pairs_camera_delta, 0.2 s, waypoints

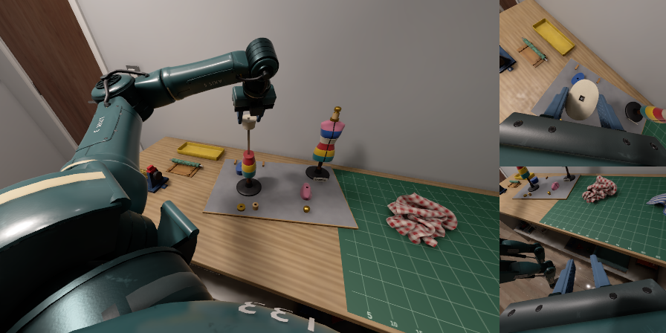R 621 378 33, -24 8 97, 95 -19 25, 29. L -2 -157 546, -13 31 94, 97 -15 18, 52. Base. Head 42 37. Camera 526, 0 -80 -60

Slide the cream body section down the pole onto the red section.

L: position x=+0 y=+19 z=+14 grip=-5 | base forward=+0 left=+0 turn_left=+0.0
